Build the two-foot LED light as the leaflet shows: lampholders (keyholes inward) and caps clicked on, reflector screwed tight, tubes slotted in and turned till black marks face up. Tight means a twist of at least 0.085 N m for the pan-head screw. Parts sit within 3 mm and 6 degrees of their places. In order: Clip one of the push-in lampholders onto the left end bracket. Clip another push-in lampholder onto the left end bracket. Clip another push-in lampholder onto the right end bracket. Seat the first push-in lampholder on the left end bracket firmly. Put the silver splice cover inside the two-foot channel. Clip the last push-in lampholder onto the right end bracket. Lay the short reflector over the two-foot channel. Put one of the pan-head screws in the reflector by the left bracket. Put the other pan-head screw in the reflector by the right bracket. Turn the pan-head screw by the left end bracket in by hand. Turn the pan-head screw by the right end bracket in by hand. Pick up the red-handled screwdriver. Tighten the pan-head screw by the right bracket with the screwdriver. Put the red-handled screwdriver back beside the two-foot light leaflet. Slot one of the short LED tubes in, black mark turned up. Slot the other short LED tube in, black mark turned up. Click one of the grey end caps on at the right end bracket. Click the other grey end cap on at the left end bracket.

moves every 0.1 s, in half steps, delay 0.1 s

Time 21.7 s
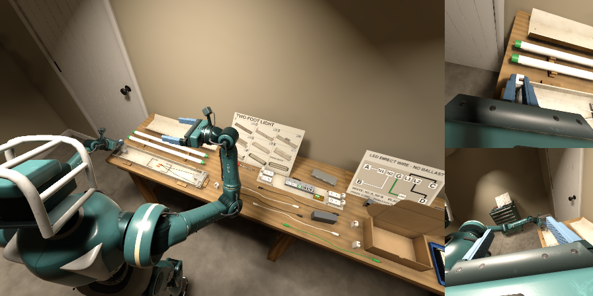C550 R454629381406511531533515593110e509694339 L334748473529563572593500462013e301711362

L500506502494500502500
hold
hold
hold
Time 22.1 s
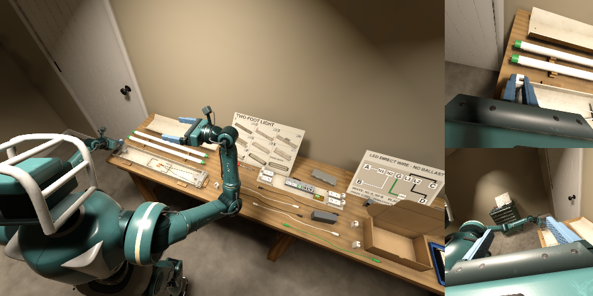C550 R454629382406511531533516593110e509694339 L334748474529565570593500462013e301711362

hold
hold
L500502494496500502500
L500500494
hold
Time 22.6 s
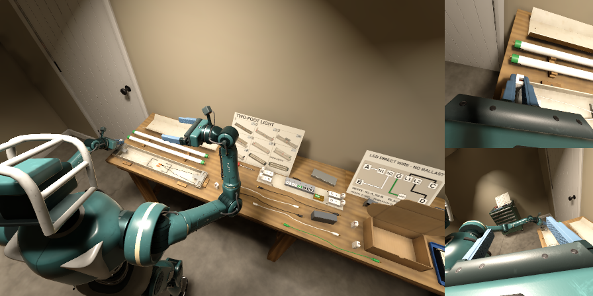C550 R454629382406511531533516593110e509694339 L334748473528566570593500463013e301711362

L500498498
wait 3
L500502498
L500506498
L500510498
L500514498
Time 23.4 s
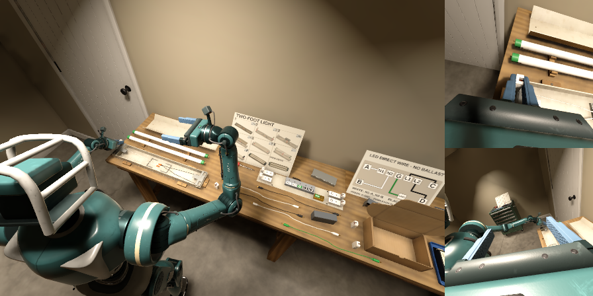C550 R454629382406511531533516593110e509694339 L334748473528566570593500463013e301711362

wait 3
L502514498
L500514498
hold
L498514498
hold
L500514500
L500512502
hold
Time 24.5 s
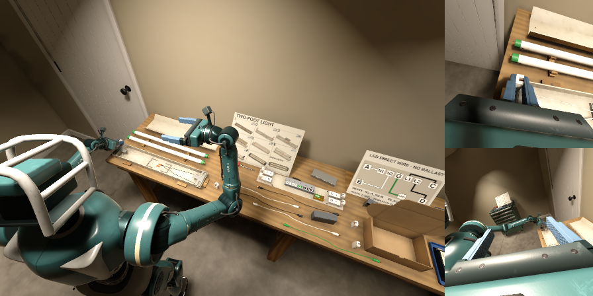C550 R454629382406511531533516593110e509694339 L334748473528565570593500462013e301711362

L502514500
L502512500
L504512500
hold
L504512498
L504512496
hold
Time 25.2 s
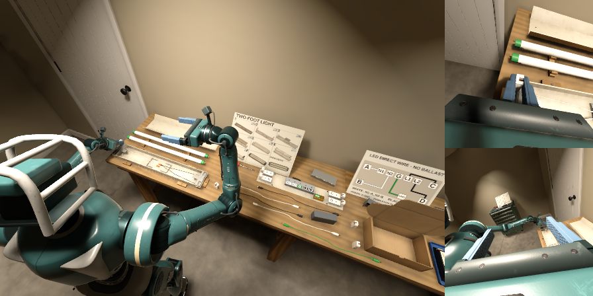C550 R454629382406511531533516593110e509694339 L334748473528565570593501463013e301711362

L502512494
L500512494
hold
L498514494
L498514496
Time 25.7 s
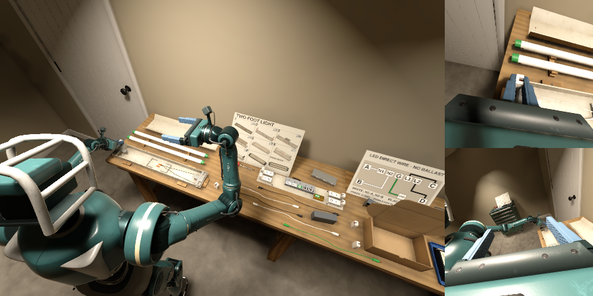C550 R454629382406511531533516593110e509694339 L334748473528565571593501463013e300711361

L496514496
L494514498
hold
L496514500
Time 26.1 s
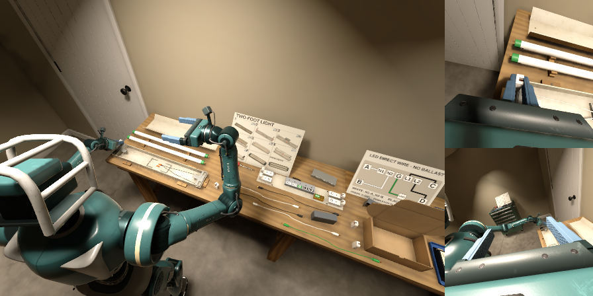C550 R454629382406511531533516593110e509694339 L334748473529565571593500462013e300711362

L494514502
L494514504
L496514504
L498514504
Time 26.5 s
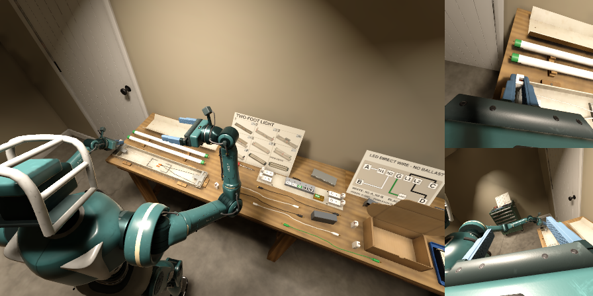C550 R454629382406511531533516593110e509694339 L334748473529565570593499462013e301711362

L498514506
L500514506
L502512504
L502512502
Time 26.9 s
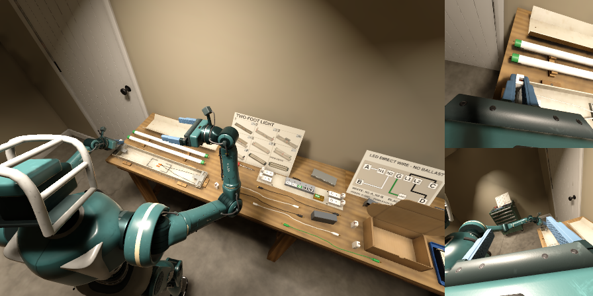C550 R454629382406511531533516593110e509694339 L334748473528566570593500462013e301711362

L504512502
L506512500
L506512498
L508512494
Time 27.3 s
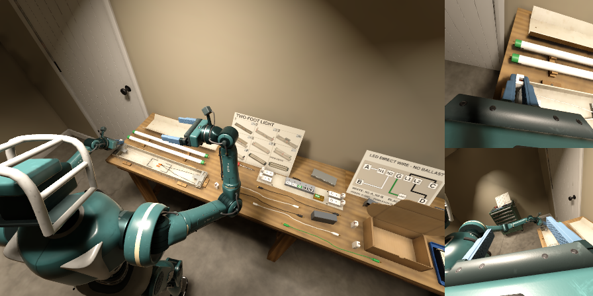C550 R454629382406511531533516593110e509694339 L334748474528566570593501463013e301711362

hold
L508512492
L506512490
L505514488
